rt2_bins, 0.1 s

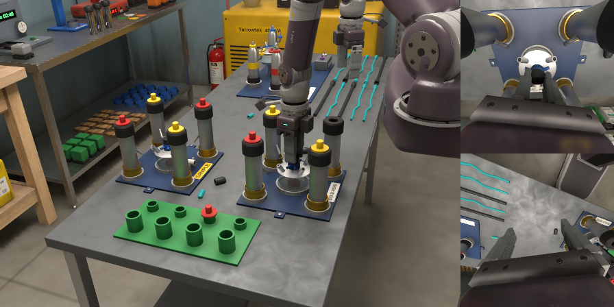R 286 -375 231, 0 0 -100, -49 87 0, 92. L 361 -47 103, 0 0 -100, -22 -98 0, 26. Base. Camera 99 947 681, 36 -80 -48, -92 -38 -6

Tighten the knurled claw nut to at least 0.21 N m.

0 128 128 128 128 128 128 6 127 129 128 128 128 122 143 128 128 128
